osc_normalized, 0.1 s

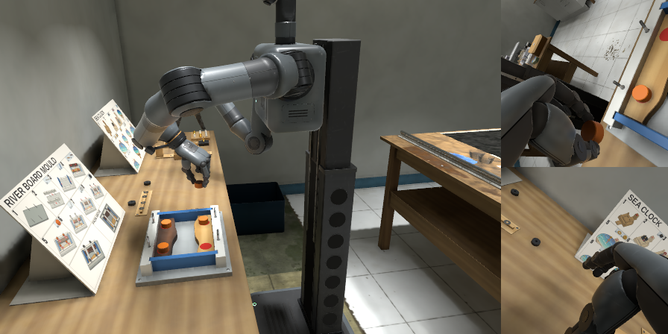R 373 -404 196, 0 0 -100, 100 0 0, 96, tips 17 -13 122, 29 106 123, 6 107 125, -18 107 121. L 340 57 137, -10 -23 -97, 89 -45 1, 14, tips 16 -25 124, 25 -65 125, 6 -45 64, -14 -43 57. Base. Camera 327 1125 590, -13 -92 -36, -99 15 -2

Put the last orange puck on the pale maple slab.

[0.000, 0.000, 0.000, 0.000, 0.000, 0.000, -1.00, 0.000, 0.000, 0.000, 0.000, 0.000, 0.000, 0.000, 0.000, 0.000, 0.000, 0.000, 0.000, -0.002, 0.171, -0.001, 0.000, -0.004, -0.158, 1.00, 0.000, 0.000, 0.000, 0.000, 0.000, 0.000, 0.000, 0.000, 0.000, 0.000, 0.000, 0.000, 0.000, 0.000, 0.000]
